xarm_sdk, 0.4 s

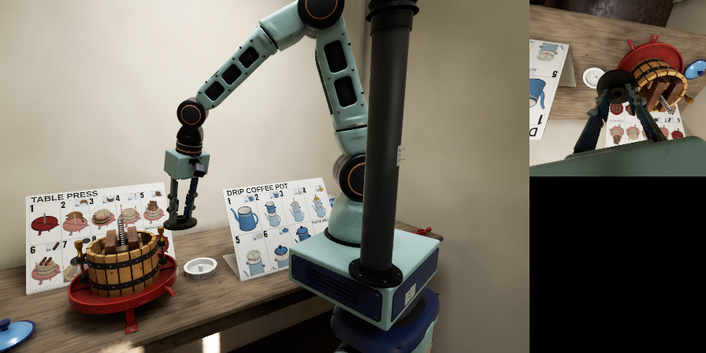R 409 259 244, 30 4 -95, -12 99 0, 33. Base. Camera -274 579 481, 72 -67 -19, -68 -73 -1
arm.set_servo_cartesian([409.0, 258.5, 244.2, 179.7, 17.6, -173.4])
arm.set_gripper_position(203)
base.move(0.0, 0.0, 0.0)

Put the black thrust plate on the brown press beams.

arm.set_servo_cartesian([470.5, 328.5, 287.4, 179.8, 18.5, -162.6])
arm.set_gripper_position(0)
